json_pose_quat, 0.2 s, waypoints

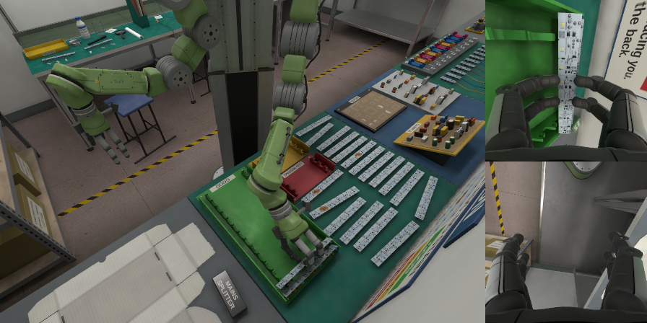R 277 -476 152, 0 0 -100, 67 74 0, 126, tips 18 -74 147, 18 74 147, -18 74 147, -18 -74 147. L 664 129 38, 60 42 -68, 55 40 73, 18, tips 18 18 129, 18 -16 130, -18 -16 130, -18 17 129. Base. Camera 914 -38 736, -67 1 -74, 7 100 -4
{"right": {"position": [0.277, -0.476, 0.152], "rotation": [0.000, -0.360, -0.933, 0.000], "gripper": 0.126, "thumb": [0.018, -0.074, 0.147], "index": [0.018, 0.074, 0.147], "middle": [-0.018, 0.074, 0.147], "ring": [-0.018, -0.074, 0.147]}, "left": {"position": [0.664, 0.129, 0.038], "rotation": [0.188, 0.417, 0.815, 0.354], "gripper": 0.018, "thumb": [0.018, 0.018, 0.129], "index": [0.018, -0.016, 0.130], "middle": [-0.018, -0.016, 0.130], "ring": [-0.018, 0.017, 0.129]}, "base": [0.000, 0.000, 0.000]}

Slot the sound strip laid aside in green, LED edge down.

{"left": {"position": [0.660, 0.126, 0.032], "rotation": [0.188, 0.418, 0.816, 0.352], "gripper": 0.014, "thumb": [0.018, 0.016, 0.129], "index": [0.018, -0.014, 0.129], "middle": [-0.018, -0.014, 0.129], "ring": [-0.018, 0.014, 0.128]}}
